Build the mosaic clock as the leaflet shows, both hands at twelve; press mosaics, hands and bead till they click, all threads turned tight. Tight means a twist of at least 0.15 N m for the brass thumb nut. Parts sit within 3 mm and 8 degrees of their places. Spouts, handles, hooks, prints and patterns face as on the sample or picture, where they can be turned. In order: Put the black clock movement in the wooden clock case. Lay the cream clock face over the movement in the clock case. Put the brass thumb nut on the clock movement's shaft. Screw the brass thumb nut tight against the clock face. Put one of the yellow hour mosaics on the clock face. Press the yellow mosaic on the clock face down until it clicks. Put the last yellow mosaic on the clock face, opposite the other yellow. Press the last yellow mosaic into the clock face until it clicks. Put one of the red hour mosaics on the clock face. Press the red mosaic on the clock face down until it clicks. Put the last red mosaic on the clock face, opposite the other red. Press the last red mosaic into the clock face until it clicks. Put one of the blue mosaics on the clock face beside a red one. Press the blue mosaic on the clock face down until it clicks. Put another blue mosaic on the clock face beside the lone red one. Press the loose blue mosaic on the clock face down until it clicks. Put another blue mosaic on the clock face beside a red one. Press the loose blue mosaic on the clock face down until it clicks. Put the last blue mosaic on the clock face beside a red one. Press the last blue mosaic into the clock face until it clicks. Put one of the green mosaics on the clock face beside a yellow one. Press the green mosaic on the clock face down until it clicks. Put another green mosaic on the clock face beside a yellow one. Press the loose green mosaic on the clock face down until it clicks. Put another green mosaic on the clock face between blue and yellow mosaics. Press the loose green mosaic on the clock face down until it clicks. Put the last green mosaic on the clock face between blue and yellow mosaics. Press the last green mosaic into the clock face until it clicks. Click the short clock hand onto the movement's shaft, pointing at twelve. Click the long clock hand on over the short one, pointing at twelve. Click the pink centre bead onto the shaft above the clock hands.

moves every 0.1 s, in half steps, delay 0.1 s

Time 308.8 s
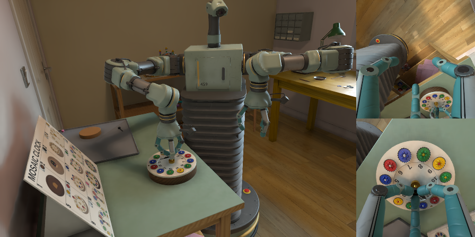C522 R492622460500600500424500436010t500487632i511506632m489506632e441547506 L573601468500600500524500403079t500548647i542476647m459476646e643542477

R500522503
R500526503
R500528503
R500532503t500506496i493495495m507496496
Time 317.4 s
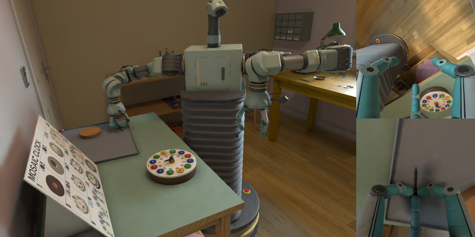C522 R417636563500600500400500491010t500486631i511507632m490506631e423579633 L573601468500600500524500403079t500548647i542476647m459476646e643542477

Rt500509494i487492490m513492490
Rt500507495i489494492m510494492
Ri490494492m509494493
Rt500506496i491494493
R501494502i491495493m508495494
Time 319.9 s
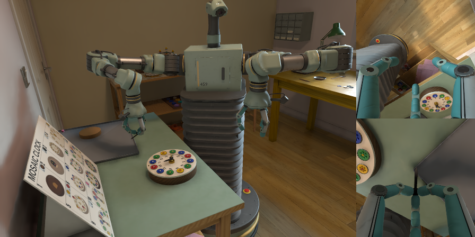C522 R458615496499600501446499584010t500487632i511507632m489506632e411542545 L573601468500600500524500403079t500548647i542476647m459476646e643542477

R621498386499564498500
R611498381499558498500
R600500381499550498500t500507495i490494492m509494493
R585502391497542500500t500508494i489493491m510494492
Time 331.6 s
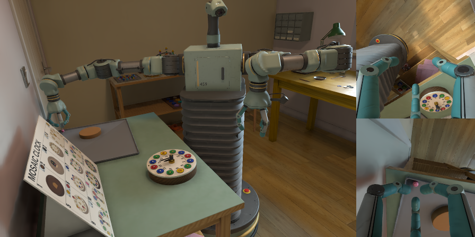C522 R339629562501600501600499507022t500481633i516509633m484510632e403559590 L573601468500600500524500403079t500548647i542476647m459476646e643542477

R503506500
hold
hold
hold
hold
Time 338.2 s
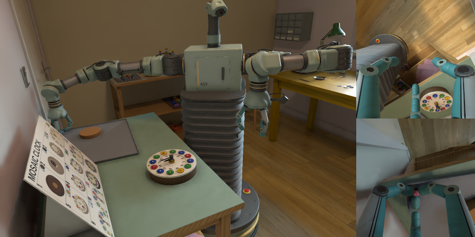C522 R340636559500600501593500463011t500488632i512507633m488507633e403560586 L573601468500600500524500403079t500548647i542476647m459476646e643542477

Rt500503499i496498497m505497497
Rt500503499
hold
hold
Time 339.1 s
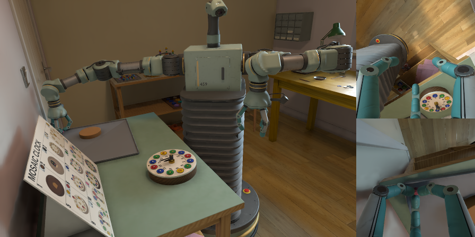C522 R340634559500600501593500464009t500489632i511506632m489506632e403560587 L573601468500600500524500403079t500548647i542476647m459476646e643542477

R555394468499498498500m505497497
R586406446498496501500
R610430431498492501500t500504497m505497496
R630460418500490500500i495496497
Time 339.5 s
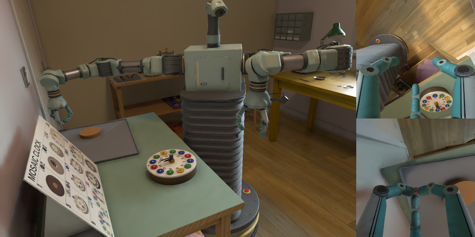C522 R347619555501600500594499465009t500489632i511506632m489506632e404558595 L573601468500600500524500403079t500548647i542476647m459476646e643542477

R641478412500488500500i496497497m505497497
R646492409502484499500m504498497
R648496408500482500500
R649498407500480497500
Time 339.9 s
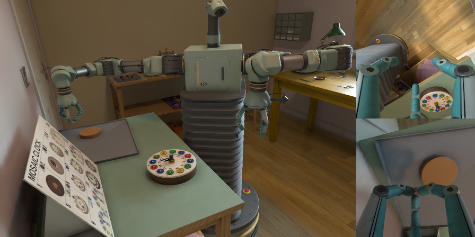C522 R368614541499600500596501470009t500489632i511507632m489506632e405559601 L573601468500600500524500403079t500548647i542476647m459476646e643542477

R649498407500478497500i497497498
R649498407500476497500
R649498407499476498500
R648498408499476498500e490476410 Le497500500
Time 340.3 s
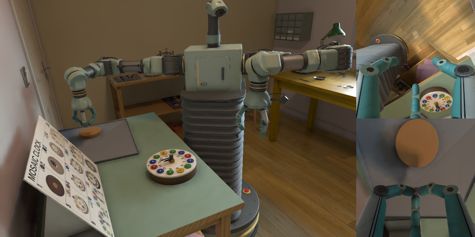C522 R391614525500600501598501482009t500489632i511507632m489506632e404558595 L573601468500600500524500403079t500548647i542476647m459476646e643542477

R648496408499474498500
R646494409499474498500
R646496409499474498500t500503498i498497498m502498498
R646498409499474498500m503498498
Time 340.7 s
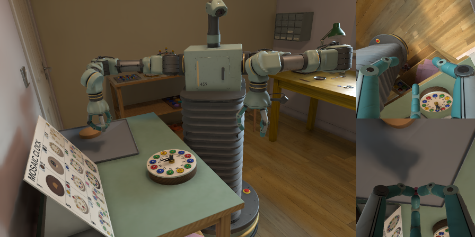C522 R415614510500600500600500496009t500489632i511507632m489506632e403554579 L573601468500600500524500403079t500548647i542476647m459476646e643542477

R648498408499474498500t500504497i497497498
R648496408500474500500
R647496406500476500500e549480343
R647496406500478500500
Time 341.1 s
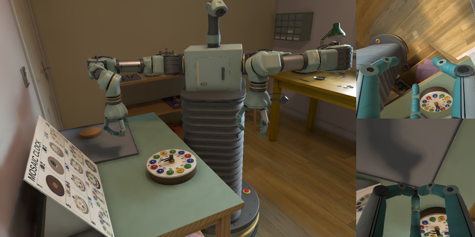C522 R439614495500600500599500511009t500489632i511507632m489506632e406550557 L573601468500600500524500403079t500548647i542476647m459476646e643542477

R647498406499480498500
R646498409499480498500
R646498409499482498500
R642498410499484498500
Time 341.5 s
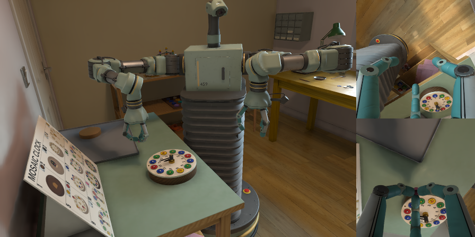C522 R462615479500600501597500523009t500489632i511507632m489506632e416548532 L573601468500600500524500403079t500548647i542476647m459476646e643541477

R636500416499488498500
R618504426499490498500
R596508443
R563512463
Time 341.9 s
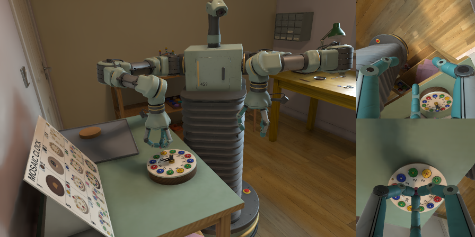C522 R484615465500600501595500530009t500489632i511507632m489506632e433548512 L573601468500600500524500403079t500548647i542476647m459476646e643541477

R534512481
R512508492
hold
hold
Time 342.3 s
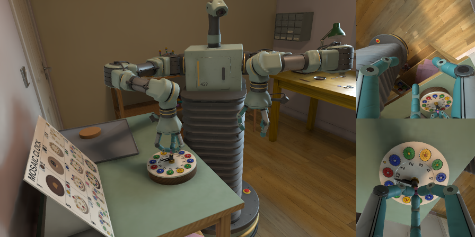C522 R493617460500600500595500531009t500489632i511507632m489506632e440550506 L574601468500600500524500403079t500548647i542476647m459476646e643541477

hold
R500498503500498500500
hold
Ri498496498m502498499
hold
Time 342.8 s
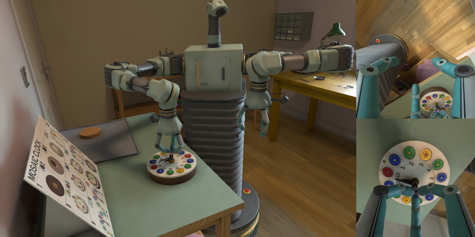C522 R493617460500600500595500532009t500489632i511507632m489506632e440550506 L573601468500600500524500403079t500548647i542476647m459476646e643541477

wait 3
R500498503
R497500503
R495500504
hold
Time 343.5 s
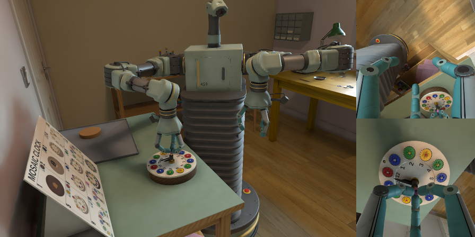C522 R493617460500600500595500532009t500489632i511506632m489506633e440550506 L573601468500600500524500403079t500548647i542476647m459476646e643541477

hold
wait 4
R500498500
R500500500
R499504498
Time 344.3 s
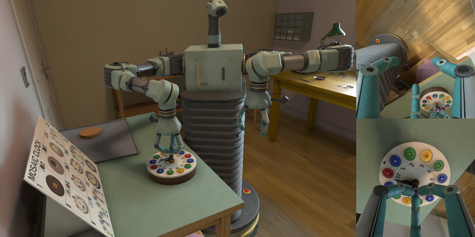C522 R492618460500600500595500532009t500489632i511506632m489506633e439550506 L573601468500600500524500403079t500548647i542476647m459476646e643541477

R499508498
R499508498
R500506500
hold
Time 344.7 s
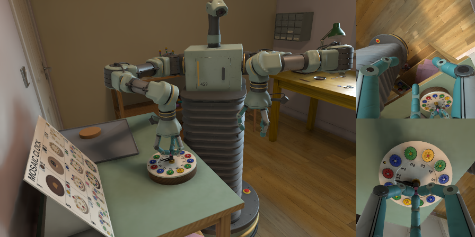C522 R492619459500600500595500532009t500489632i511506632m489506633e440551506 L573601468500600500524500403079t500548647i542476647m459476646e643541477

R500500503
hold
hold
R500502503
R500506503
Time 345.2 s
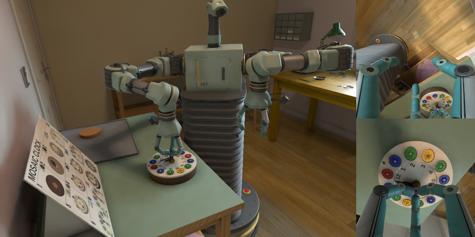C522 R492620459500600500595500532009t500489632i511506632m489506633e440552506 L573601468500600500524500403079t500548647i542476647m459476646e643541477

R500514503
R500522503
R500530503t500505497i497496498
R500536503i496497498m501499500
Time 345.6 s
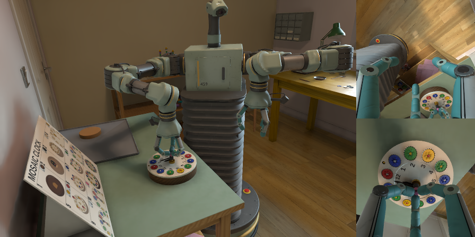C522 R492620459500600500595500532009t500489631i513506632m489506631e440552506 L574601468500600500524500403079t500548647i542476647m459476646e643541477

R498540504t500502500i495498498m503498499
R498542504m504498499
Rt500503500i494498498
R500534503i493497498m505497499
